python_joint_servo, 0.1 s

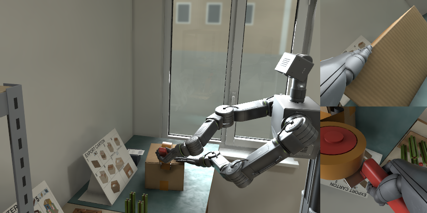R joints 81 -12 -105 55 -157 74 116, 676 73 1102, 92 -37 17, 24 18 -95, 0, tips 17 39 100, 18 50 105, 3 29 89, -7 22 84, -17 28 80. L joints 44 1 -84 73 -22 -54 83, 548 -148 913, 46 -16 -87, -82 29 -49, 25, tips 46 -87 62, 23 -120 81, 4 -129 86, -15 -122 82, -33 -103 72. Torso joints 842. Base. Camera 416 1455 1714, 17 -95 -26, -98 -18 2
right.servo_j([1.412, -0.210, -1.825, 0.956, -2.738, 1.297, 2.030])
right.gripper.move(0.000)
right.move_thumb(0.017, 0.039, 0.100)
right.move_index(0.018, 0.050, 0.105)
right.move_middle(0.003, 0.029, 0.089)
right.move_ring(-0.007, 0.022, 0.084)
right.move_little(-0.017, 0.028, 0.080)
left.servo_j([0.774, 0.017, -1.464, 1.280, -0.382, -0.939, 1.442])
left.gripper.move(0.025)
left.move_thumb(0.046, -0.087, 0.062)
left.move_index(0.023, -0.120, 0.081)
left.move_middle(0.004, -0.129, 0.086)
left.move_ring(-0.015, -0.122, 0.082)
left.move_little(-0.033, -0.103, 0.072)
torso.move(0.842)
base.move(0.000, 0.000, 0.000)

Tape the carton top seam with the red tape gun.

right.servo_j([1.414, -0.213, -1.831, 0.949, -2.731, 1.301, 1.982])
right.gripper.move(0.001)
right.move_thumb(0.013, 0.052, 0.094)
right.move_index(0.017, 0.035, 0.099)
right.move_middle(0.002, 0.024, 0.083)
right.move_ring(-0.007, 0.019, 0.080)
right.move_little(-0.013, 0.025, 0.076)
left.servo_j([0.775, 0.015, -1.464, 1.267, -0.358, -0.931, 1.434])
left.gripper.move(0.010)
left.move_index(0.024, -0.114, 0.088)
left.move_middle(0.004, -0.125, 0.090)
left.move_ring(-0.015, -0.118, 0.086)
left.move_little(-0.033, -0.102, 0.073)
